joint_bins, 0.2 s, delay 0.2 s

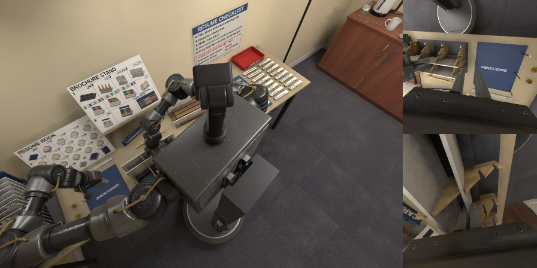R joints 76 -10 -114 83 -51 -15 99, 416 122 132, 5 26 -96, -99 15 -1, 5. L joints 90 68 -101 114 -72 8 117, 409 392 279, -6 -25 -97, 32 91 -26, 22. Torso joints 920. Base. Camera -118 210 1184, 35 -33 -87, -72 -69 -3

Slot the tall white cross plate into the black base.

128 128 128 127 128 129 128 46 128 128 128 128 128 128 128 52 128 128 128 128
